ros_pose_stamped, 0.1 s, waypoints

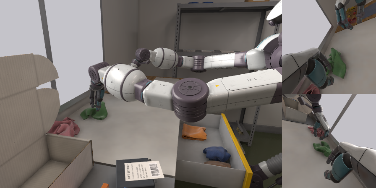R 931 -187 938, 4 3 -100, 82 57 5, 26, tips 22 35 153, 30 81 155, 6 83 154. L 1028 46 891, 9 3 -100, -66 75 -4, 26, tips 22 -34 153, 30 -81 154, 6 -81 154. Base. Camera 574 897 1273, 22 -93 -31, -97 -23 1
right_pose: {position: {x: 0.9308, y: -0.1872, z: 0.9380}, orientation: {x: 0.465, y: 0.885, z: 0.023, w: 0.009}}
right_gripper: {position: 0.0263}
right_thumb: {thumb_x: 0.0216, thumb_y: 0.0350, thumb_z: 0.1530}
right_index: {index_x: 0.0298, index_y: 0.0807, index_z: 0.1547}
right_middle: {middle_x: 0.0058, middle_y: 0.0827, middle_z: 0.1541}
left_pose: {position: {x: 1.0279, y: 0.0456, z: 0.8907}, orientation: {x: -0.355, y: 0.934, z: -0.004, w: 0.047}}
left_gripper: {position: 0.0262}
left_thumb: {thumb_x: 0.0216, thumb_y: -0.0344, thumb_z: 0.1529}
left_index: {index_x: 0.0299, index_y: -0.0809, index_z: 0.1544}
left_middle: {middle_x: 0.0060, middle_y: -0.0812, middle_z: 0.1541}
base: {forward: 0.0000, left: 0.0000, turn_left: 0.000}

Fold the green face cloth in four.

right_pose: {position: {x: 0.9342, y: -0.1877, z: 0.9393}, orientation: {x: 0.465, y: 0.885, z: 0.027, w: 0.013}}
right_thumb: {thumb_x: 0.0216, thumb_y: 0.0340, thumb_z: 0.1530}
right_index: {index_x: 0.0298, index_y: 0.0817, index_z: 0.1547}
right_middle: {middle_x: 0.0058, middle_y: 0.0817, middle_z: 0.1541}
left_pose: {position: {x: 1.0323, y: 0.0439, z: 0.8914}, orientation: {x: -0.353, y: 0.934, z: -0.005, w: 0.055}}
left_gripper: {position: 0.0268}
left_thumb: {thumb_x: 0.0214, thumb_y: -0.0341, thumb_z: 0.1529}
left_index: {index_x: 0.0299, index_y: -0.0812, index_z: 0.1544}
left_middle: {middle_x: 0.0059, middle_y: -0.0819, middle_z: 0.1542}
base: {forward: -0.0007, left: 0.0000, turn_left: 0.000}
